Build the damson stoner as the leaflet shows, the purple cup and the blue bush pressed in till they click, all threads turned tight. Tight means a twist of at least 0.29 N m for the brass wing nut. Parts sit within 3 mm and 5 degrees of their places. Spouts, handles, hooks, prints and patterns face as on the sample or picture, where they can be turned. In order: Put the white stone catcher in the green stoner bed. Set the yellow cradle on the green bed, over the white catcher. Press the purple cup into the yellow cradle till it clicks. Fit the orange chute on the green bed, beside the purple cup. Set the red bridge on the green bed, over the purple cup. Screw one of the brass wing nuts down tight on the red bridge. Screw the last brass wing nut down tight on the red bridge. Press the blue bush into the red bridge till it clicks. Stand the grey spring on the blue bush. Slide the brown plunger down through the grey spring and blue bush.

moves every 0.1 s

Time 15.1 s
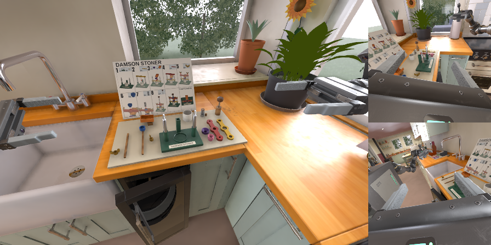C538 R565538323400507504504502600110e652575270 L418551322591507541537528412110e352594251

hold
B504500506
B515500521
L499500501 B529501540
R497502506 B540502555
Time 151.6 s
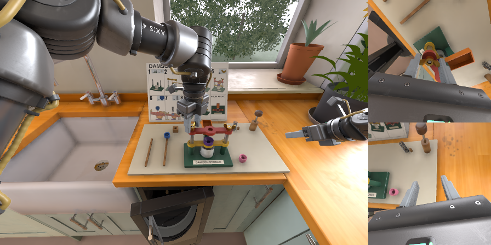C538 R608590346485574565597499523052e658542254 L509584347500600500578500563042e461497302

L498500499501564500500
L498500499500563500500e500500499
L498500499500563501500e500501500
L498500499500563501500e499502502
L498500499500563500500e500500500
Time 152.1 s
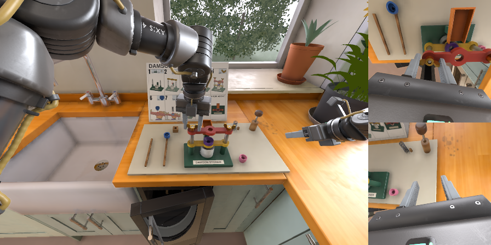C538 R608590346485574565597499523052e658542254 L509584347500600500594500466042e461497302

L498500499500563501500e500500500
L498500499500563501500e501500499
L498500499500564501500e501499499
L498500500500563500500e500499499
L498500500500564500500e499500500
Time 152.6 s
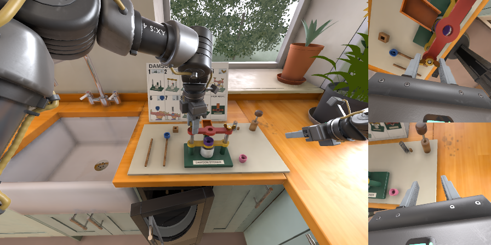C538 R608591346485574565597499523052e658542254 L509584346500600500531500405042e461497302

L497500500500564500500e499500500
L497500500501562501500e500499499
L497500500501552501500e500500500
L498500500500541500511
L498500500500527500500
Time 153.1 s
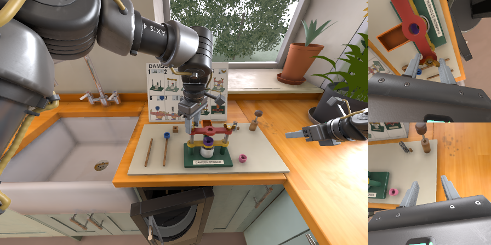C538 R608590346485574565597499523052e658542254 L509584347500600500436500423042e461497302

hold
L498500500500493500500
L500500500500474500500
L501500500500457500500
L500500500500447500500
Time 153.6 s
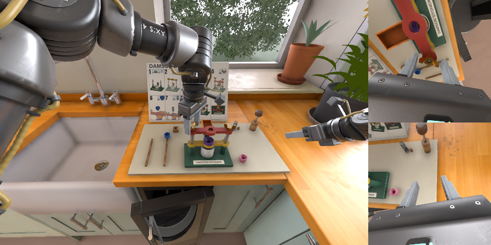C538 R609590346485574565597499523052e658542254 L509585347500600500450500414053e461498303

L500500500500443500500
L499500500500442500500
L499500500500442500500
L500500500500441500500
L500500500500441500500
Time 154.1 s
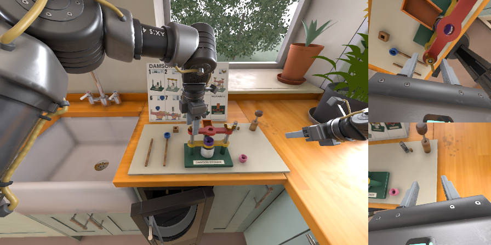C538 R609590346485574565597499523052e658542254 L509585347500600500541500409053e459504308

L500500499500442500500e498506505
L499500500500442500500e499501501
L499499499500442500500e500499499
L500499499500442500500e500500499
L500499499500442500500e500500500
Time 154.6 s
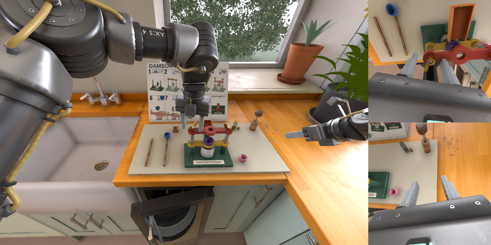C538 R609590346485574565597499523052e658542254 L509584346500600500598500480053e458505309

L500500500500441500500e500500500
L500501500500441500500e500500500
L500500500500441500500e500500500
L499500500500442500500e500500500
L499500500500441500500e500500500
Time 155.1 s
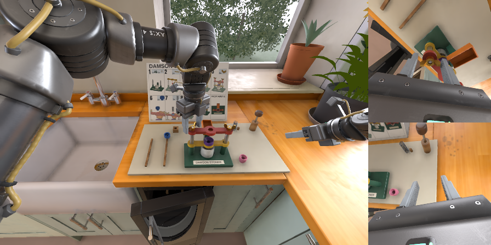C538 R609590346485574565597499523052e658542254 L509585346500600500573500568053e458505309

L499500500500441500500e500499499
L500499500500441500500e500500500
L500500500500441500500e500500500
L500500500500442500500e500499499
L500500500500443500500e499500499
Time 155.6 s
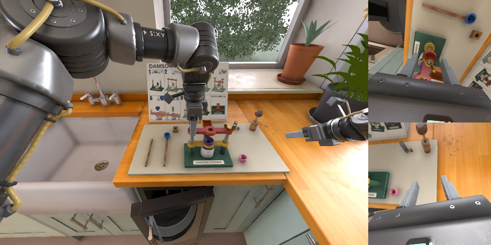C538 R609591346485574565597499523052e658542254 L509585347500600500487500599053e458505309

L500499499500450499500e499498499
L500500499500460499460
L499500500500474500460
L499500500500485500460
L500500500500494500468
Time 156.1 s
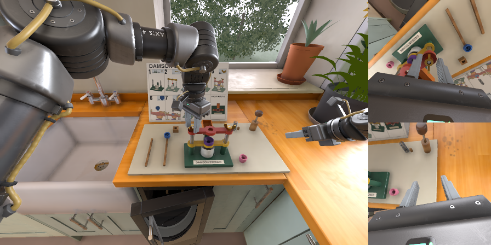C538 R609590346485574565597499523052e658542254 L509585347500600500434500575027e458506309

L500500500
hold
hold
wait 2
L499500501500514500500
L499500501500529500500
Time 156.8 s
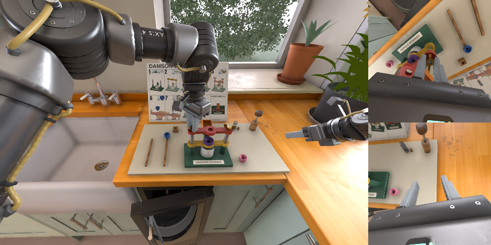C538 R609590346485574565597499523052e658542254 L509584346500600500436501577018e458506310

L499500501501545501500
L499500501501553501500e504487490
L500500500500558500500
L500500500500559500500
L500500500500559501500
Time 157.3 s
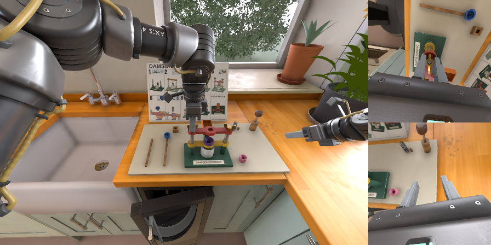C538 R609590346485574565597499523052e658542254 L509585347500600500513500599018e459501306

L500500500501559501500e506487487
L499500499501558500500
L499500499500558500500e502494494
L499500499500559500500e500498498
L499500498500559500500e500500500
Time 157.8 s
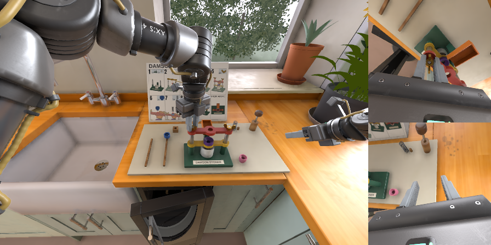C538 R608590346485574565597499523052e658542254 L509585347500600500588500547018e461497302

L499500498500559500500e500500500
L498500498500558500500e500500500
L498500498500559500500e500500500
L498500498500559501500e499501501
L498500498500558501500e499500501
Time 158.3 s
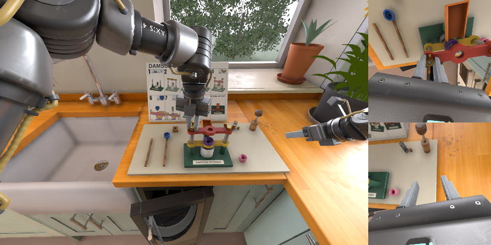C538 R608590346485574565597499523052e658542254 L509584347500600500589500454018e461497302

L497499498500558500500e499501502
L497499499500558500500e499500500
L497499499500559500500e499500500
L497499499500559501500e500500500
L496499499500558501500e500500500
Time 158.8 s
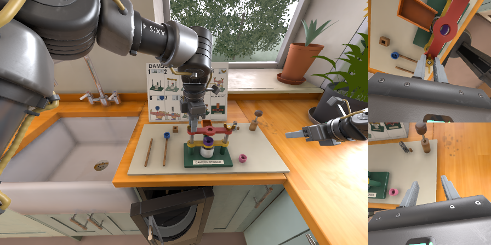C538 R608590346485574565597499523052e658542254 L509585347500600500514500401018e461497302

L496499500500558501500e500499499
L496499500500556500500e500499499
L497499500500549500500e501498498
L497499500501540500535e500500500
L497499501501526500500
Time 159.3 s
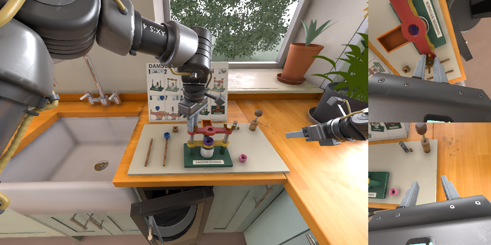C538 R608590346485574565597499523052e658542254 L509585346500600500440500420018e461497302

L497499500500512500500
L499500500500492500500
L500500500500474500500
L501500500500456500500
L500500500500445500500
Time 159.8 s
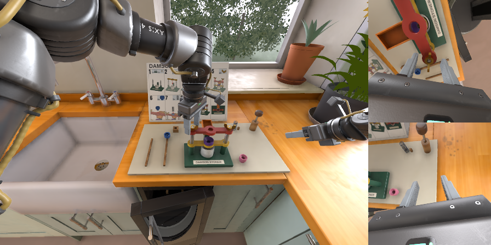C538 R608590346485574565597499523052e658542254 L509584347500600500450500413053e460498303

L499500500500439500500
L499500500500438500500
L500500500500438500500
L500500499500437500500
L500500500500437500500e498508506
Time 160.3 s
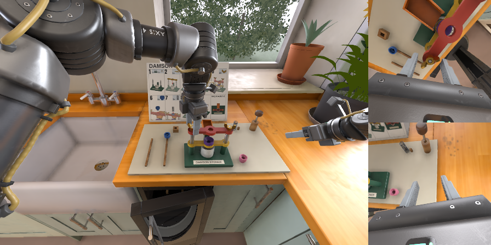C538 R609590346485574565597499523052e658542254 L509584347500600500546500411053e459504308

L499500500500437500500e499503503
L500500500500438500500e500500500
L500500499500438499500e500500500
L500499500500437499500e500499499
L499499500500437500500e500499499
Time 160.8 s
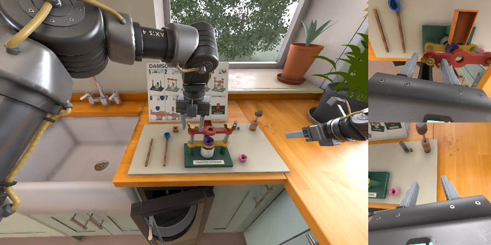C538 R609590346485574565597499523052e658542254 L509585347500600500600500493053e458505309

L499499500500437500500e501499500
L500500499500437500500e501500500
L500500500500437500500e500499499
L500500500500438500500e500501500
L500500500500437500500e500501500
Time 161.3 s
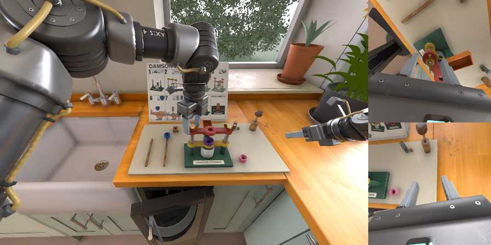C538 R609590346485574565597499523052e658542254 L509585347500600500559500581053e458505309

L500500499500437499500e499501501
L499500500500437499500e499499500
L499500500500437500500e499500500
L499500500500438500500e501500500
L500500499500440500500e501499499
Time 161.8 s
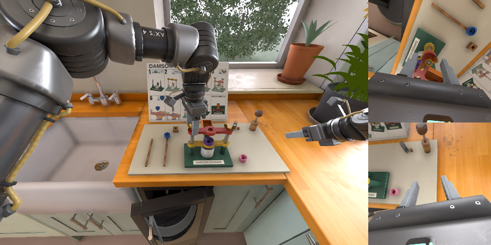C538 R609590346485574565597499523052e658542254 L509585347500600500461500592053e458505309

L500500500500448499500
L500500500500459499483
L500500500500474500500e500502501
L500500500500485500500
L499500501500493500500
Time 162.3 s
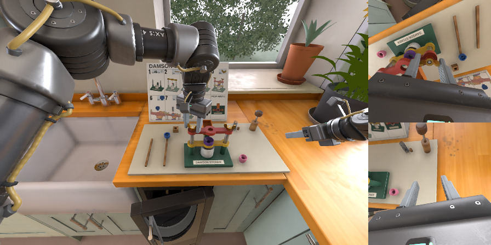C538 R609590346485574565597499523052e658542254 L509585346500600500416500554042e458506309

hold
hold
hold
hold
L499500501500514500500
L499500501500530500500e502491494
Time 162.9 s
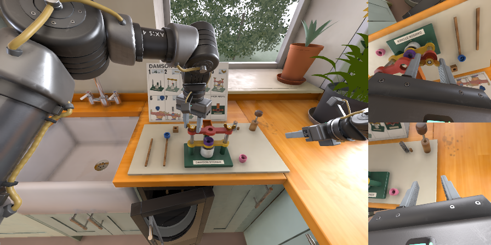C538 R609590346485574565597499523052e658542254 L509585347500600500417500555042e458506310

L499500501500547500500
L499500501500556500500
L499500500500562501500
L499500500501563501500e505486487
L499500500501563501500
